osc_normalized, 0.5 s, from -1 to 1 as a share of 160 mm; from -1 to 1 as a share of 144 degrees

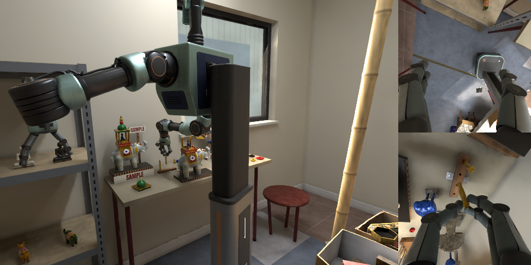R 597 -341 131, 19 -27 -95, 98 7 18, 2, tips 0 -10 145, 12 12 147, -12 6 145. L 407 449 338, 1 -1 -100, 0 -100 1, 126, tips 0 75 145, 12 -74 147, -12 -74 147. Base. Camera -504 744 550, 59 -79 -17, -81 -59 -2

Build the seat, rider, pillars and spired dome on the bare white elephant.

[-0.233, -0.290, 0.652, 0.022, 0.048, 0.200, 1.00, 0.000, 0.000, 0.000, 0.000, 0.000, 0.000, 0.000, 0.000, 0.000, -0.001, -0.002, 0.001, 0.000, 0.000, 0.000, -1.00, 0.000, 0.000, 0.000, 0.000, 0.000, 0.000, 0.000, 0.000, 0.000, 0.000, 0.000, 0.000]
